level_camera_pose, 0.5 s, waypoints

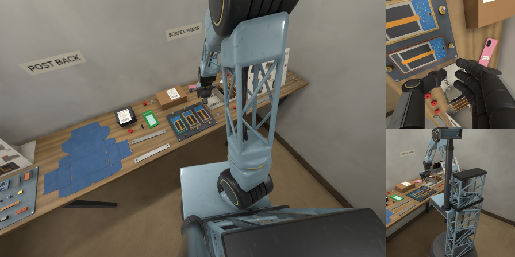R 74 673 682, 1 93 36, -17 -35 92, 18, tips 0 -21 175, 30 20 178, 0 21 178, -30 19 178. Base. Camera 805, 0 85 53, 100 0 0
R519668420501593536483465592018t500500500i500500500m500500500r500500500 B500500500

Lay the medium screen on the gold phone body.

R534668434532582547530444577011t500503500i500497500m500497501r500497500
